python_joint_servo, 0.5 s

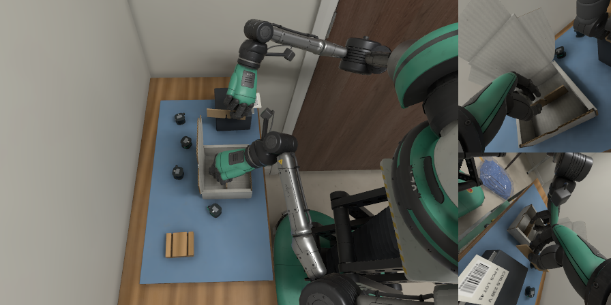R joints 15 50 0 109 86 -88 -80, 443 -279 133, 36 1 -93, -9 100 -3, 0, tips 15 40 124, 24 54 125, 7 52 125, -10 43 56, -22 42 51. L joints 49 1 -71 91 3 -93 75, 458 -123 54, 8 -1 -100, -99 -6 -8, 13, tips 15 -33 124, 24 -61 125, 6 -61 125, -10 -41 63, -21 -39 58. Torso joints 313. Base. Camera 437 240 799, 2 -50 -87, -100 -6 1
right.servo_j([0.268, 0.866, 0.003, 1.910, 1.497, -1.527, -1.400])
right.gripper.move(0.000)
right.move_thumb(0.015, 0.040, 0.124)
right.move_index(0.024, 0.054, 0.125)
right.move_middle(0.007, 0.052, 0.125)
right.move_ring(-0.010, 0.043, 0.056)
right.move_little(-0.022, 0.042, 0.051)
left.servo_j([0.851, 0.016, -1.247, 1.586, 0.053, -1.623, 1.302])
left.gripper.move(0.013)
left.move_thumb(0.015, -0.033, 0.124)
left.move_index(0.024, -0.061, 0.125)
left.move_middle(0.006, -0.061, 0.125)
left.move_ring(-0.010, -0.041, 0.063)
left.move_little(-0.021, -0.039, 0.058)
torso.move(0.313)
base.move(0.000, 0.000, 0.000)

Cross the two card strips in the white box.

right.servo_j([0.310, 0.749, -0.211, 2.015, 1.354, -1.457, -1.291])
right.move_thumb(0.016, 0.056, 0.118)
right.move_index(0.022, 0.047, 0.122)
right.move_middle(0.005, 0.042, 0.120)
right.move_ring(-0.011, 0.043, 0.056)
right.move_little(-0.021, 0.041, 0.052)
left.servo_j([0.820, 0.313, -1.084, 1.994, 0.252, -1.625, 1.191])
left.gripper.move(0.030)
left.move_thumb(0.015, -0.024, 0.124)
left.move_index(0.024, -0.069, 0.125)
left.move_middle(0.006, -0.069, 0.125)
left.move_ring(-0.010, -0.041, 0.066)
left.move_little(-0.021, -0.039, 0.059)
